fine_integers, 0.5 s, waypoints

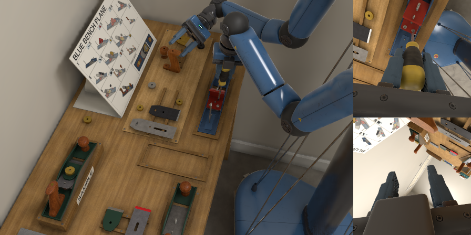R 518 -303 170, 64 73 -25, -66 35 -66, 50. L 359 -151 209, 6 -8 -100, -100 -1 -6, 30. Base. Camera 455 839 1269, 4 -60 -80, -100 -6 0
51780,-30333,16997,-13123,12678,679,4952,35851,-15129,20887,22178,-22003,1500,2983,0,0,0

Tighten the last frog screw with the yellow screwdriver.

51769,-30326,17003,-13126,12664,682,4952,35641,-14988,21012,24921,-18539,1589,111,-6,8,0
